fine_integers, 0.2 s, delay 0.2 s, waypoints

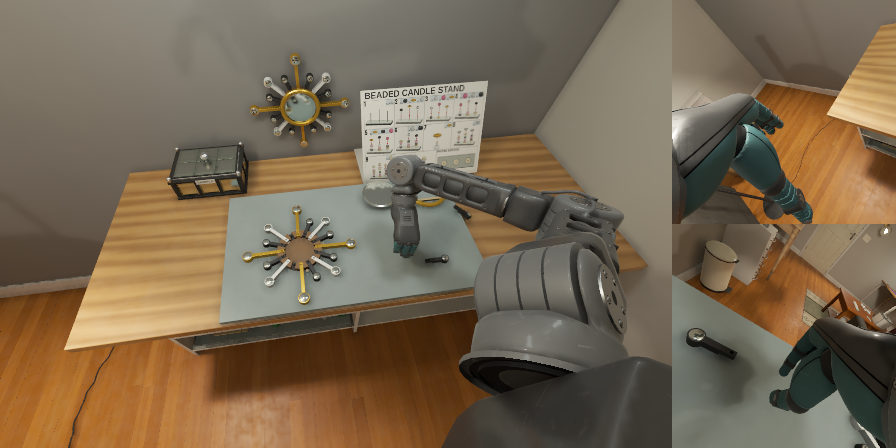R 175 -534 65, 0 2 -100, -42 91 2, 11, tips 15 28 125, 16 65 126, 6 44 74, -10 40 66. L 548 119 392, 0 0 -100, -100 0 0, 96, tips 15 12 123, 21 -106 124, 4 -106 125, -13 -107 122. Base. Head -68 54. Camera 188 -68 764, 22 -55 -81, -93 -38 0
17530,-53378,6493,-6709,30616,303,1133,1497,2833,12471,1554,6543,12568,636,4388,7376,-970,4031,6588,54781,11933,39228,22205,-22203,7,9600,1503,1197,12309,2112,-10564,12424,398,-10618,12530,-1256,-10689,12154,0,0,0,-11842,9397

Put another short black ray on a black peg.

8638,-55877,5672,-7954,30330,115,1123,1510,2827,12490,1559,6541,12564,631,4399,7351,-968,4031,6598,54790,11930,39248,22214,-22208,-2,9600,1502,1196,12309,2112,-10564,12424,398,-10618,12530,-1257,-10689,12154,-23,-2,-9,-11839,9397
